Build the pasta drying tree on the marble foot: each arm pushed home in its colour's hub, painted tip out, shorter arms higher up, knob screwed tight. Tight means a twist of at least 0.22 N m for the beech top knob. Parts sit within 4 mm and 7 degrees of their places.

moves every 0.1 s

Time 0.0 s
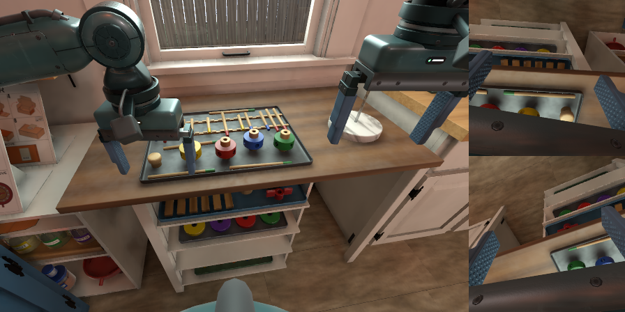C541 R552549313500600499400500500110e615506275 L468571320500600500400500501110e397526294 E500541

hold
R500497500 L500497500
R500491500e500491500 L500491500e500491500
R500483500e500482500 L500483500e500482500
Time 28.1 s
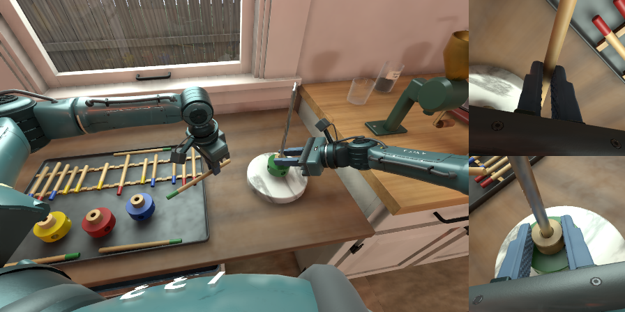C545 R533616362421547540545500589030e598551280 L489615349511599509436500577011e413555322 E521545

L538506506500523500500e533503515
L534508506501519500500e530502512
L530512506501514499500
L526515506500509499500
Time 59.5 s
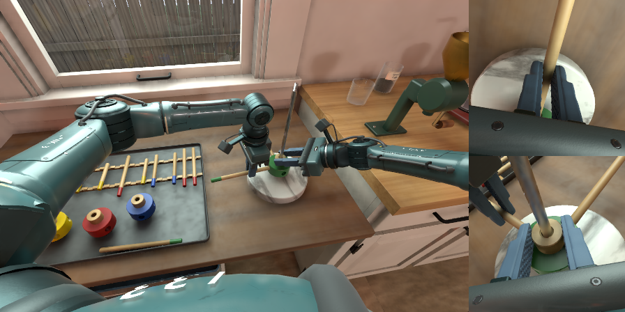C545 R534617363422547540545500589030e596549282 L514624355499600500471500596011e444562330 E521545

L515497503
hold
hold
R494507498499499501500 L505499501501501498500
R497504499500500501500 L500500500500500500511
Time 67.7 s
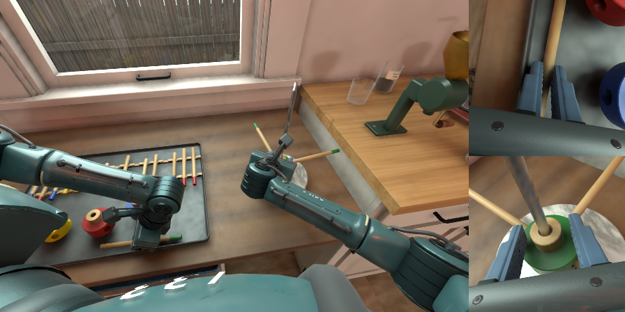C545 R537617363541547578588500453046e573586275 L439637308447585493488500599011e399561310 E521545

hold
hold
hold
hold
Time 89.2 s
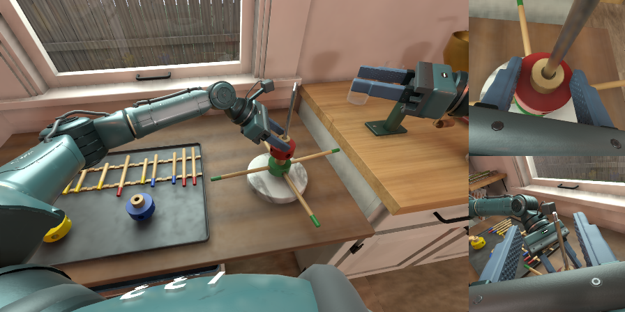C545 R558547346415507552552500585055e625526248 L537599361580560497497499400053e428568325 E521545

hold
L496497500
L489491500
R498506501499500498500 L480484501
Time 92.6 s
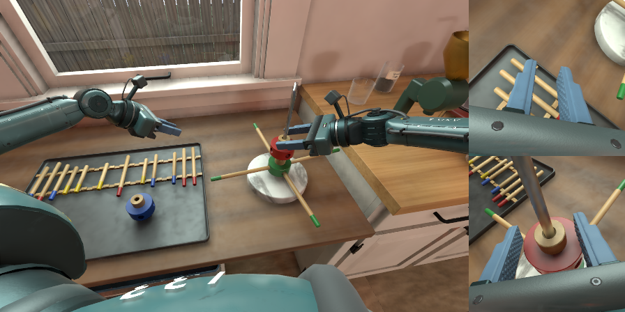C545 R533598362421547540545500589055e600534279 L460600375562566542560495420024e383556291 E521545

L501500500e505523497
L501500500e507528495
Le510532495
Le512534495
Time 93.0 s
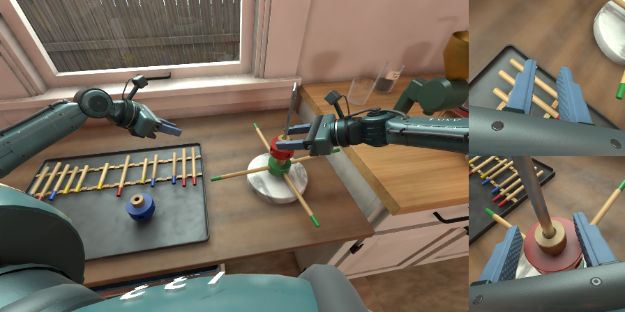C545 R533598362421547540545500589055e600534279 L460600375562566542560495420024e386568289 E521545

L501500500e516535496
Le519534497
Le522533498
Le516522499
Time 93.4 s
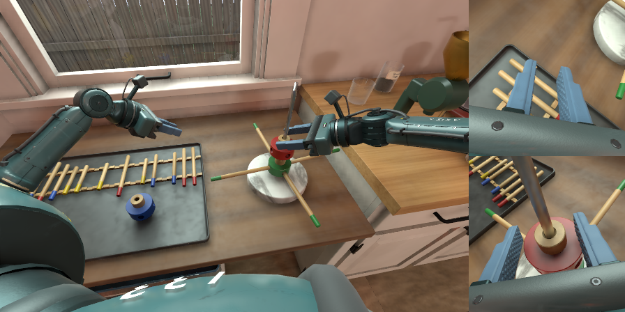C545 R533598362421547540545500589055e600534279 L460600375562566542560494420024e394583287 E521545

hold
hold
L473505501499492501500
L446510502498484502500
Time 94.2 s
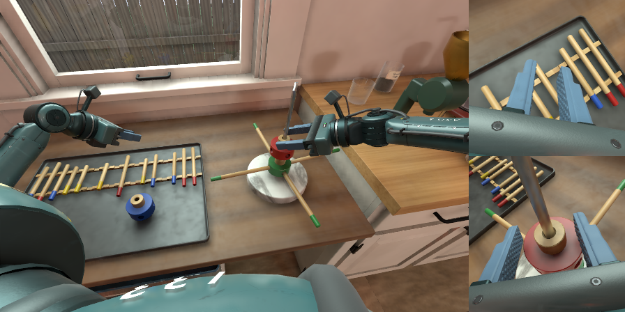C545 R533598362421547540545500589055e600534279 L424607375541570558585495448024e388584272 E521545

L434513493498480502500
L435513491498481502500
L436513489498481502500
L436513487498481502500
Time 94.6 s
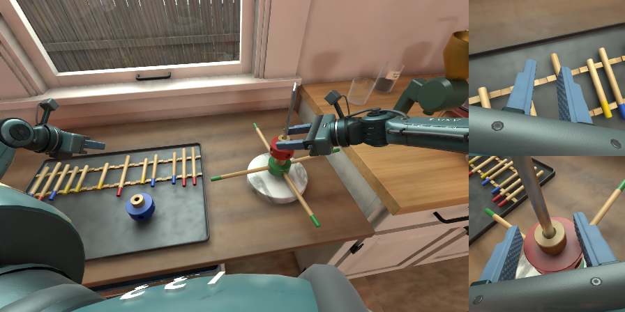C545 R533598362421547540545500589055e600534279 L395612370521573565597496474024e388587262 E521545

L437513485498480502500
L437513483497480503500e499500485
L437512481497481503500e505507490
L440510481498482502500e517520500
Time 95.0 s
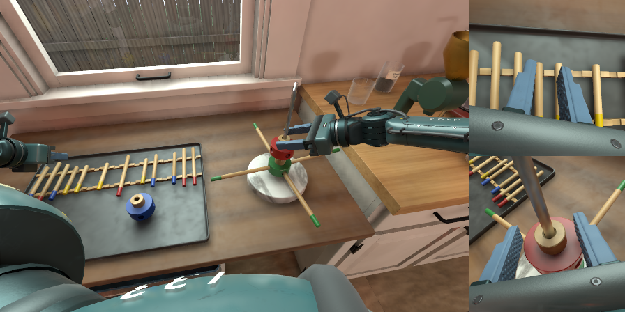C545 R533597362421547540545500589055e600534279 L368617362499576565600499503024e389589257 E521545

L451510484499484501500e521523507
L466507489499489501500e517517510
L483504495499494501500e510509508
Le504504503
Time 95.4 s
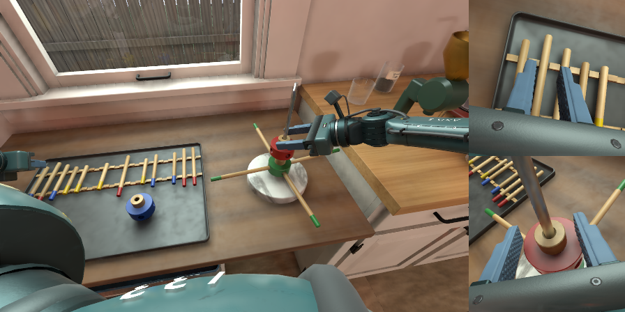C545 R533598362421547540545500589055e600534279 L355620358490577564599499517024e396596260 E521545

L500500500500500501500
hold
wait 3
L501500501
hold
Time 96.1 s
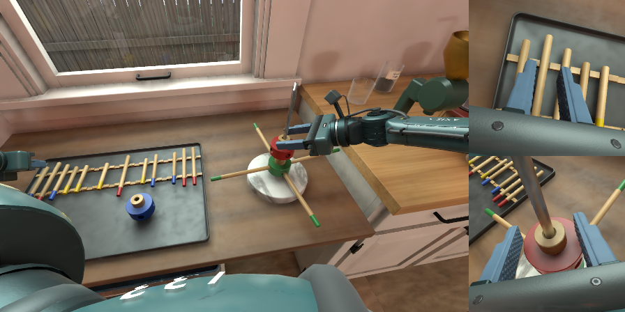C545 R533597362421547540545500589055e600534279 L355620358489576563599500517024e396596260 E521545

L500499501
hold
L500500500
hold
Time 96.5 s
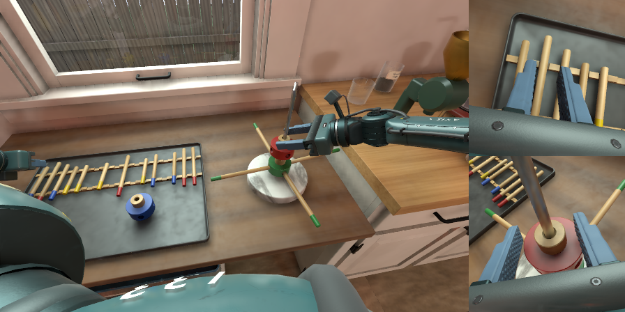C545 R533597362421547540545500589055e600534279 L355620358489576564599500517024e396596260 E521545

L500506500
R500501501 L500516499e512510504
R500502501 L501526499e517514506
R500502501 L502530499
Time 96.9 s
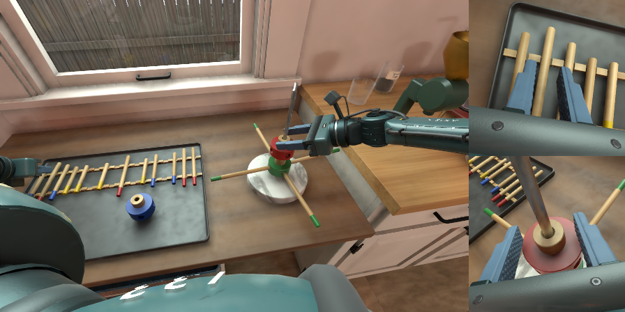C545 R533598362421547540545500589055e599535279 L356628358489576563599500517024e400600261 E521545

R500502501 L501528499
L500521499500499500500
R500501500500500500464 L500514500
L500507500
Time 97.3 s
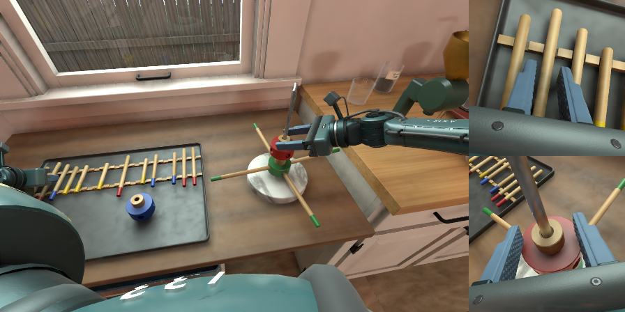C545 R533599362421547540545500589049e599535280 L356636358489577563598500518024e403602261 E521545

hold
hold
L500500500500500500476
hold
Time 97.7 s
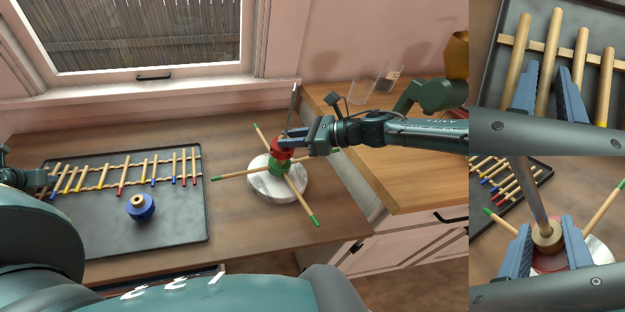C545 R533599362421547540545500589030e599535280 L356637358489577563598500518015e404602261 E521545

hold
hold
hold
hold
L500490500
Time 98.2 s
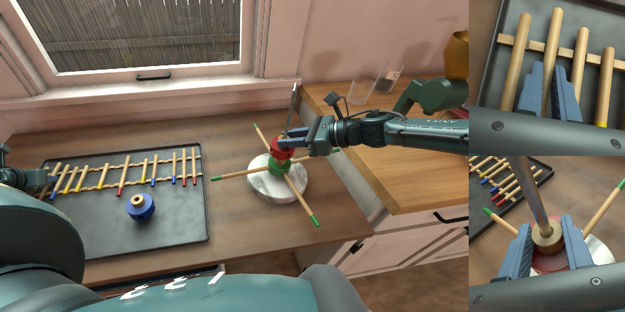C545 R533599362421547540545500589030e599535280 L356636358489577563598500518011e404602261 E521545

L502479500500501500500
L512469500500504500500
L525466500500508500500e493496494
L543473501500513500500e497499492
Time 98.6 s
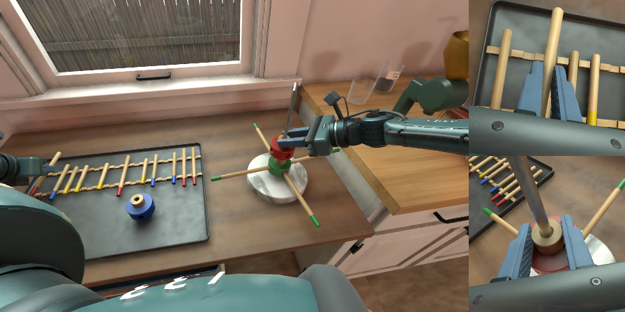C545 R533599362421547540545500589030e599535280 L361624358492576564599501512011e401601260 E521545

L558483502500517499500e503503492
L565487501500518499500e506504493
L565488500500518500500e505504496
L566488500500518500500e504503499
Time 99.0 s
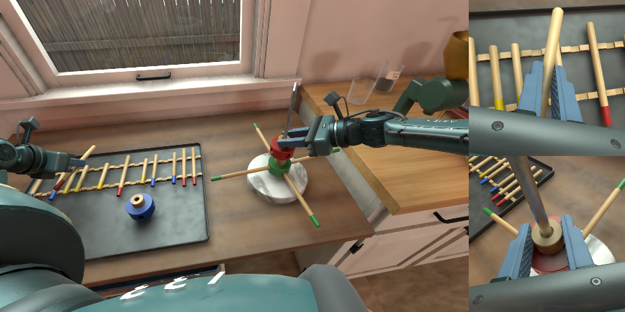C545 R533598362421547540545500589030e599535280 L391617358510577563598501483011e403602257 E521545

L565488499499518499500e503502503
L566488499500519499500e502501506
L565488498500519499500e502501509
L565488497500518499500e502500512
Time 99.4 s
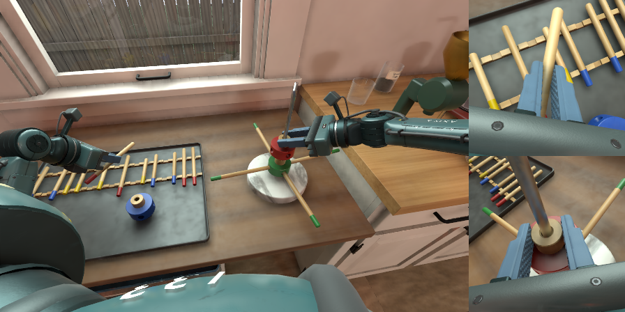C545 R534599362421547540545500589030e599535279 L420612357528577558590500456011e404603259 E521545

L564489497500518500500e502500516
L565489496500518500500e502500520
L560490496500517499500e503499522
L537493498500511499500e503499515
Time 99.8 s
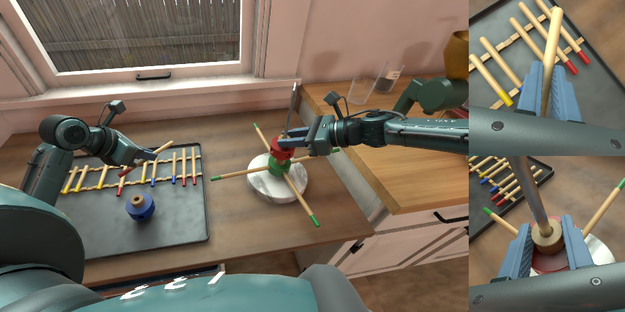C545 R533599362421547540545500589030e599535279 L446607356542577549576500435011e405603267 E521545

hold
L501500500
hold
hold
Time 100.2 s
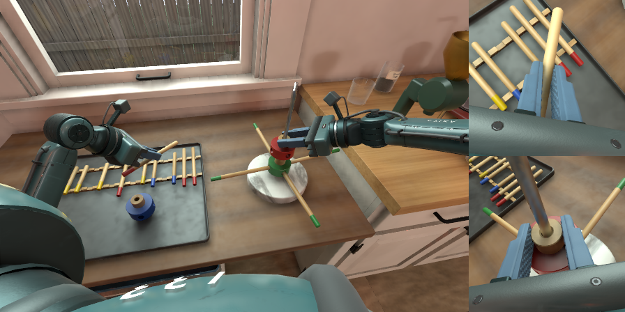C545 R533599362421547540545500589030e599535280 L448607356543577548575500434011e406603268 E521545

Le490493499
Le482486498
Le481485499
hold
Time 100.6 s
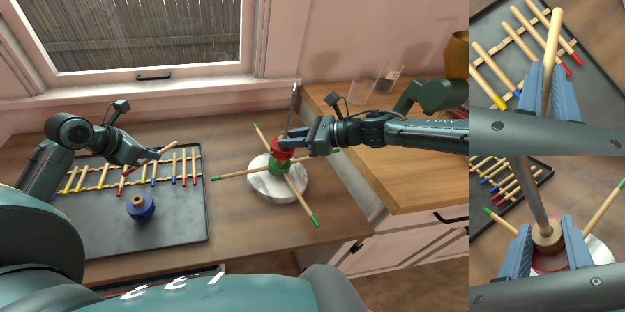C545 R533599362421547540545500589030e599535280 L447607356542577548575500434011e400598267 E521545

hold
L504499500500501500500
L526496497500508500500
L551492495500515501500
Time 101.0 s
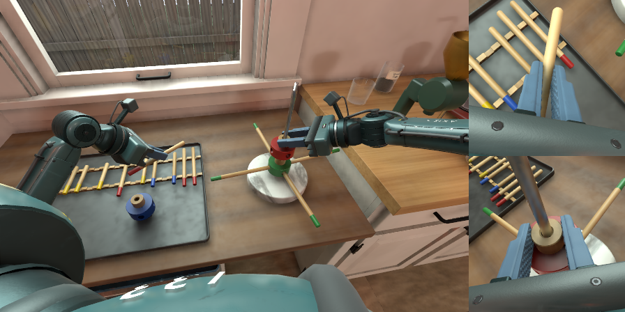C545 R534599362421547540545500589030e599535280 L456606355546577545570500428011e400598270 E521545

L563489494501518501500
L563489493500518500500
L562489492500518499500
L562490492500517499500
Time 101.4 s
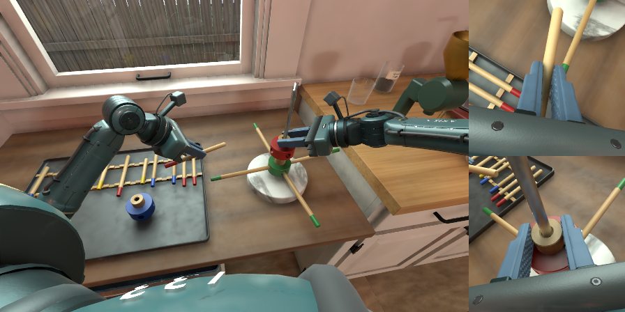C545 R533599362421547540545500589030e599535280 L483601352556577531548500412011e408598286 E521545

L558493494500515500500
L551498496500513500500
L542505499500510500500e526501518
L532511502500505499500
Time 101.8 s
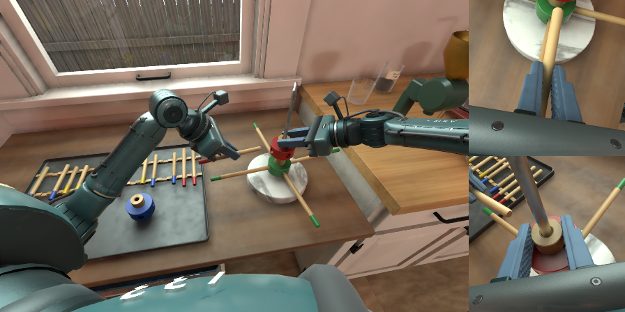C545 R533599362421547540545500589030e599535279 L504602351560577521532500405011e421599298 E521545

L521512503500502499500
L512510503
L506506502
hold
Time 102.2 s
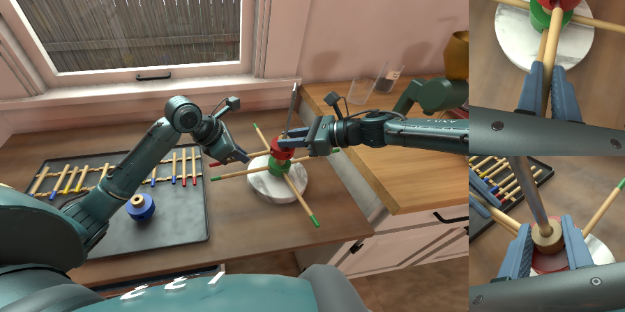C545 R533599362421547540545500589030e599535279 L509605352561577520531500405011e426600299 E521545

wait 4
L499500499
hold
hold
hold
L500500501
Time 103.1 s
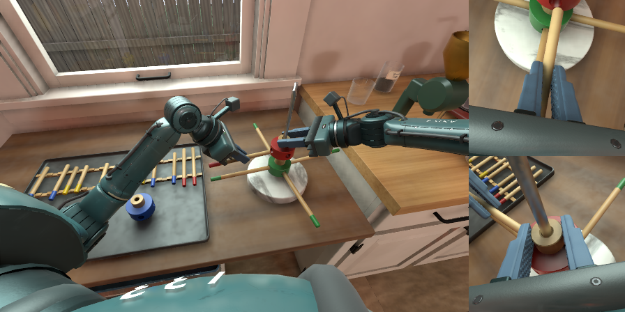C545 R533599362421547540545500589030e599535280 L509605352561577520531500405011e426600298 E521545

L501500503
L502500503
L502501503
R500502500 L505500503
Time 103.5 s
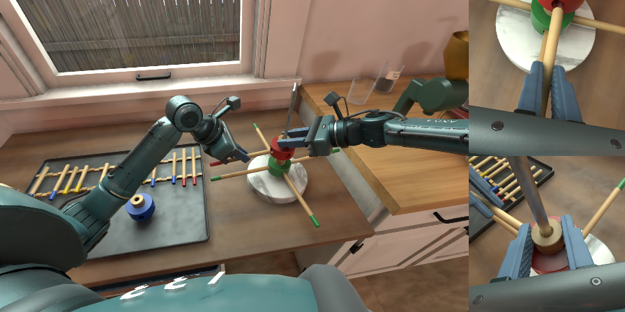C545 R533599362421547540545500589030e599535280 L509606353561577520531500405011e427600299 E521545

R500505500499500499500 L509499503
R498507499 L511499503501500499500
R496509498499499499500 L511500503501500498500
R495509498 L514499503
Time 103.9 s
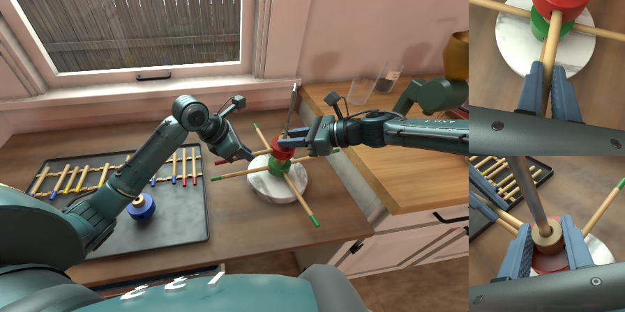C545 R534599363421547540545500589030e599536280 L513606355561576521532500405011e430600301 E521545

L518499505
R492509497 L522499506501501496500
R491509497498498500500 L522499505
L518498504
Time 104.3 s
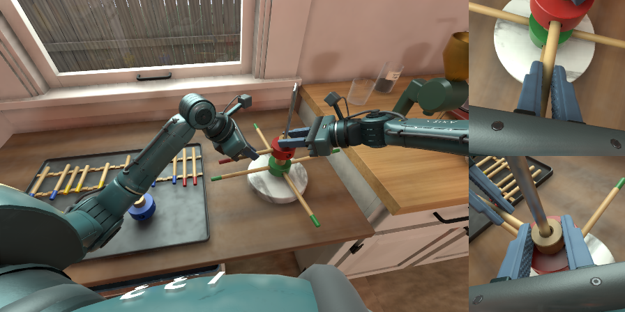C545 R534599363422547540546500589030e600536280 L516606356561577520531500405011e433600302 E521545

hold
hold
hold
R495504498499499500500 L506499501501500498500
R498501499500499500500 L501500500500500499500
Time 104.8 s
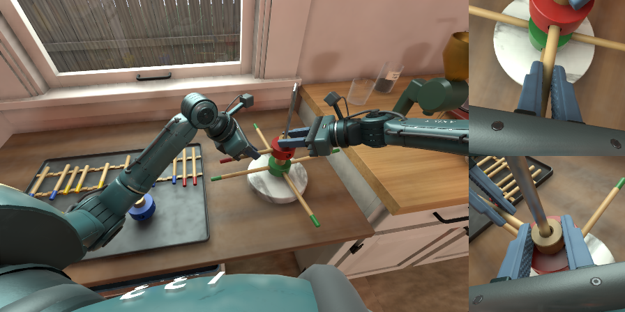C545 R534599363422547540546500589030e600536280 L517605356561577521531501405011e433600302 E521545

R497502499 L504500501
R495505498499499500500 L508499502501500498500
R493507497 L512499503
R492508497498498500500 L515498503501501497500
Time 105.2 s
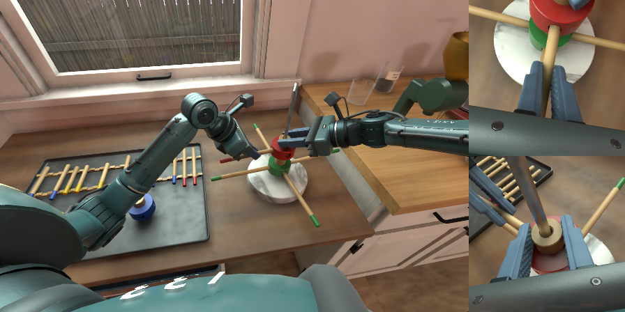C545 R534599363422547541546500589030e600536280 L517605356560577521532501405011e434600303 E521545

R491509497 L515499503
hold
hold
R495506498499499500500 L506500501501500498500
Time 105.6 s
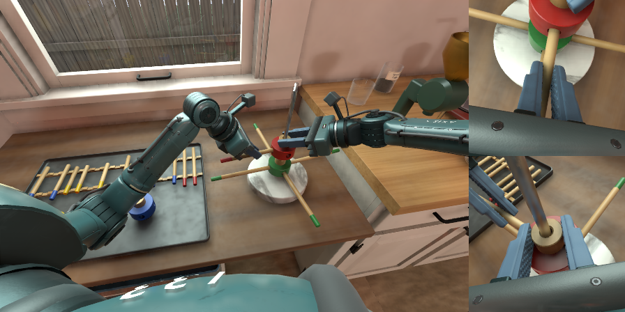C545 R534599363422547540546500589030e600536280 L517605356560577521531501405011e435600303 E521545

R498504499500499500500 L500501500500500499511
R499502500 L499501500
R500500500 L499500500
R500500500500500500500 L497493499500500500500
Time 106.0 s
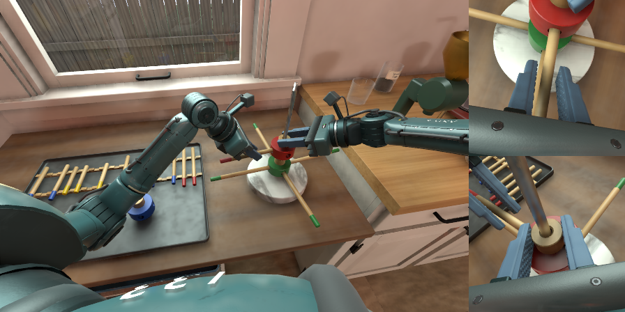C545 R534599363421547540545500589030e599536279 L517605356561577520531500405022e434600302 E521545

R500500500500501500500 L493485499
R500500500500504500500 L485478500
R500500500500508500500 L475476503e482490506
R501500501500514500500 L460484508500500499500
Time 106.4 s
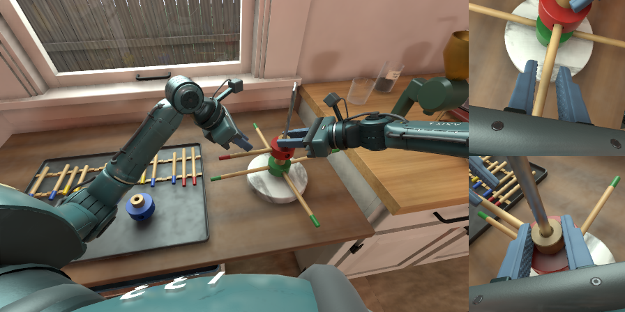C545 R533599363425547547553500585030e601535278 L508595357561577521531501405022e429596305 E521545

R501500502500519501500 L449494512
R501500502500521501500 L444499514500500499500
R501500501500521500500 L442500514500500499500
R501500501499521500500 L443499514500500499500
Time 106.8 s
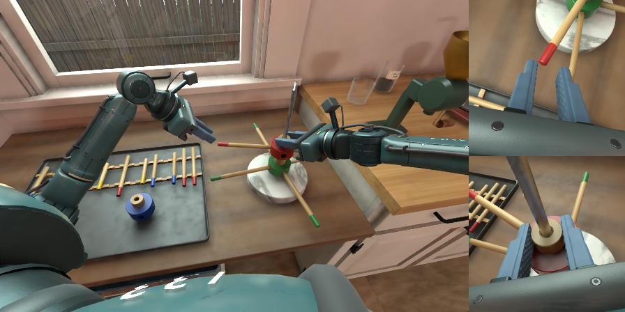C545 R534598363444547568577500564030e606538274 L483595362562576521531500405022e414593299 E521545

R502500501499521500500 L446499513500501499500
R502501501500520500500e502526497 L457499511
R502500501500521500500 L470499508500500500500
R503500501500521501500 L485500503
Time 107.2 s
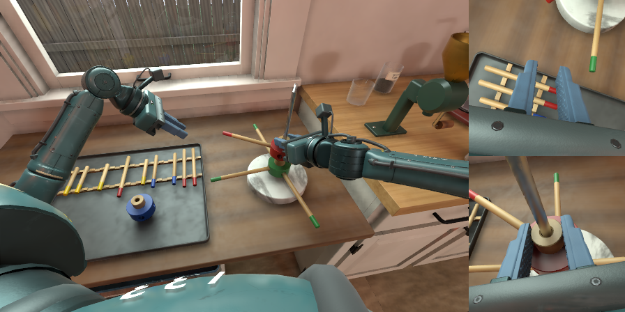C545 R535599364468547582593500537030e607548273 L466595367563575521531500405022e405590295 E521545

R502500501500521501500
R502500501500521500500
R502500500500521500500
R502501500500521500500
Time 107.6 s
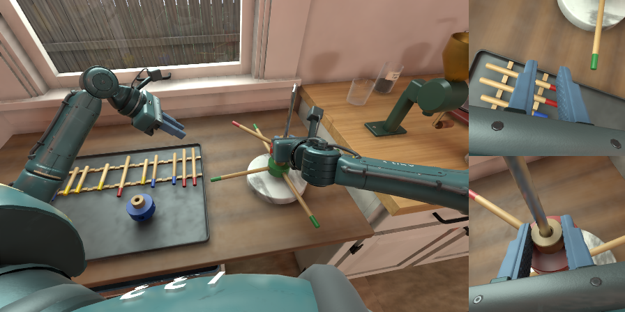C545 R535599364495547588600500506030e601554277 L466595367563575521531500405022e405590295 E521545

R502501500500521500500
R502501500500521500500
R502501499500521500500
R502501499499521500500
